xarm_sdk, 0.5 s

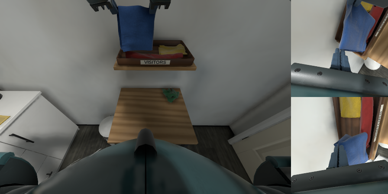R 528 -23 557, 76 9 -64, -64 -9 -77, 2. L 513 100 558, 77 -9 -63, -64 -11 -76, 2. Base. Head 0 48. Camera 108 0 596, 67 0 -74, 0 -100 0
right.set_servo_cartesian([528.3, -22.7, 557.0, -130.0, -0.8, -82.7])
right.set_gripper_position(15)
left.set_servo_cartesian([513.4, 99.8, 557.8, -129.7, -8.1, -90.1])
left.set_gripper_position(14)
base.move(0.0, 0.0, 0.0)
head.move(0.1, 48.0)

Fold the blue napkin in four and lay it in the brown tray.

right.set_servo_cartesian([609.5, -19.7, 547.5, -124.4, 2.0, -85.2])
right.set_gripper_position(22)
left.set_servo_cartesian([605.4, 103.9, 548.8, -124.5, -4.4, -93.4])
left.set_gripper_position(22)
base.move(-0.2, -0.1, 0.0)
head.move(0.2, 47.9)
